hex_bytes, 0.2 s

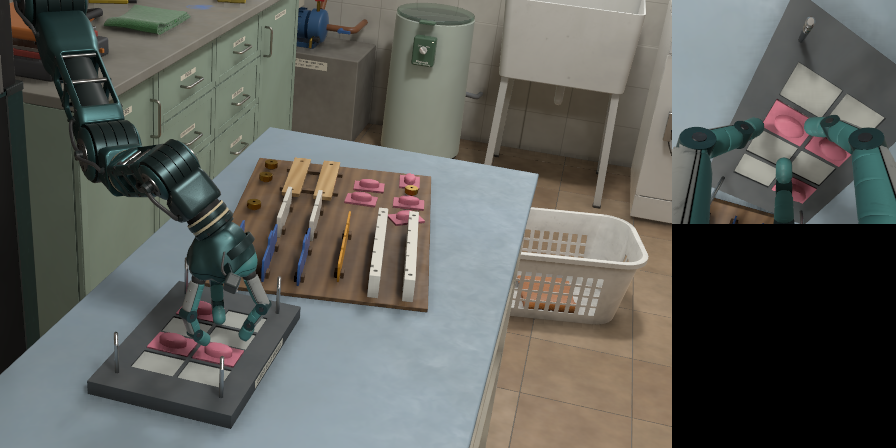R -106 731 1149, 4 100 -1, -96 4 26, 49, tips 0 -32 152, 28 16 152, -28 16 152. Base. Camera 800, 3 44 90, 100 -8 0

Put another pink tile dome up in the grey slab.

7C27AE79C83A82F737AB58007F4800800800800800800800800800800
